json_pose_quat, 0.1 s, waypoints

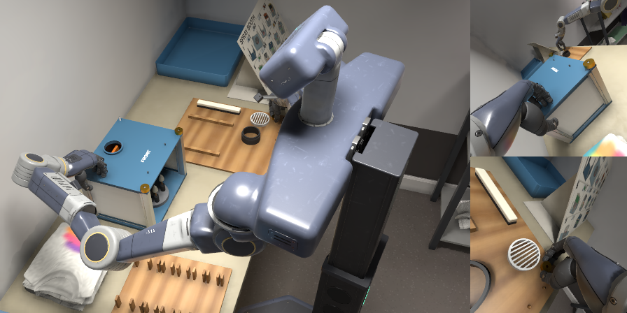R 357 -570 826, 1 0 -100, 60 -80 0, 19, tips 15 30 124, 24 63 126, 6 64 125, -10 41 62, -21 39 57. L 600 104 1006, 0 -22 -98, 7 97 -22, 34, tips 15 -22 124, 22 -72 126, 4 -71 125, -12 -72 121, -27 -73 109. Base. Camera -188 720 2055, 34 -61 -72, -87 -48 0
{"right": {"position": [0.357, -0.570, 0.826], "rotation": [0.001, 0.948, 0.319, 0.003], "gripper": 0.019, "thumb": [0.015, 0.030, 0.124], "index": [0.024, 0.063, 0.126], "middle": [0.006, 0.064, 0.125], "ring": [-0.010, 0.041, 0.062], "little": [-0.021, 0.039, 0.057]}, "left": {"position": [0.600, 0.104, 1.006], "rotation": [0.002, 0.036, 0.993, -0.112], "gripper": 0.034, "thumb": [0.015, -0.022, 0.124], "index": [0.022, -0.072, 0.126], "middle": [0.004, -0.071, 0.125], "ring": [-0.012, -0.072, 0.121], "little": [-0.027, -0.073, 0.109]}, "base": [0.000, 0.000, 0.000]}

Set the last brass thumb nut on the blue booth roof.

{"right": {"position": [0.357, -0.570, 0.827], "rotation": [0.001, 0.946, 0.323, 0.003], "gripper": 0.005, "thumb": [0.016, 0.036, 0.122], "index": [0.024, 0.060, 0.125], "middle": [0.006, 0.060, 0.124], "ring": [-0.010, 0.041, 0.061], "little": [-0.021, 0.039, 0.056]}, "left": {"position": [0.600, 0.105, 0.998], "rotation": [-0.002, 0.036, 0.994, -0.104], "gripper": 0.035, "thumb": [0.015, -0.023, 0.124], "index": [0.021, -0.071, 0.126], "middle": [0.004, -0.072, 0.127], "ring": [-0.012, -0.071, 0.121]}}
